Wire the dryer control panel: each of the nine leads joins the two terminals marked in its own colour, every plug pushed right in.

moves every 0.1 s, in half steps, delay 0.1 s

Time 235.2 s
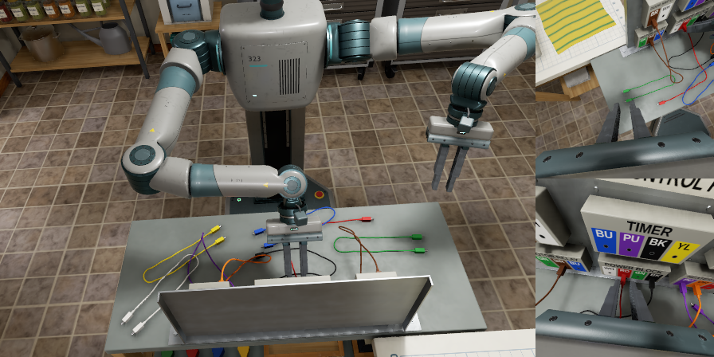C550 R504728358503579439400500495022e415668409 L596698403494595468402500518022e656640488

R391442561510490501500 L492498485492456500500
R380450555512490502500 L491490482492456500500
R375460552514490502500 L492490485492454500500
R374462549514488502500 L493488483492454500500
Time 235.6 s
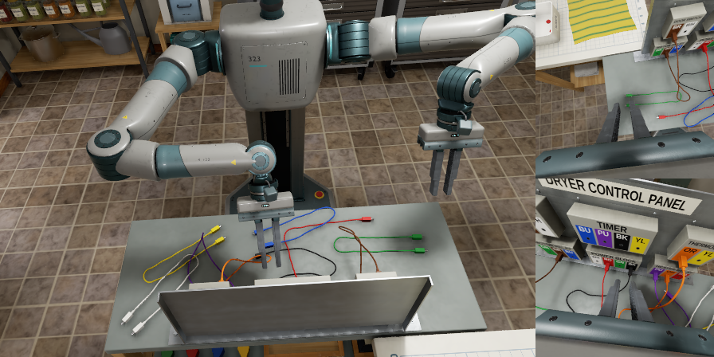C550 R485718368506582444401500490022e394661415 L595698400504593463400500491022e653636483

R372464548514488502500 L492488485492454498500
R372464548514488502500 L492494485492456498500
R371464546514488502500e382476585 L491500487493456496500e467466450
R373464547514488502500e388476591 L493508487493456496500e464468447
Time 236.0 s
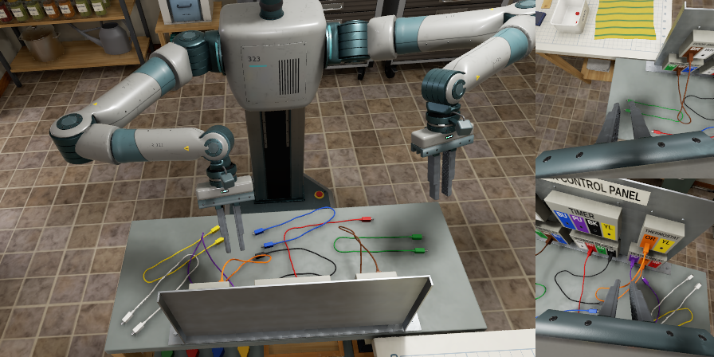C550 R463712377509587451402500482022e371657428 L594697397515591462407500464022e649631476

R372464548514488502500 L495516488493454496500e461472444
R372464548513488504500 L495526490495454496500
R373464547513488504500 L495534490495454496500
R375464547513488504500 L495542490495456496500
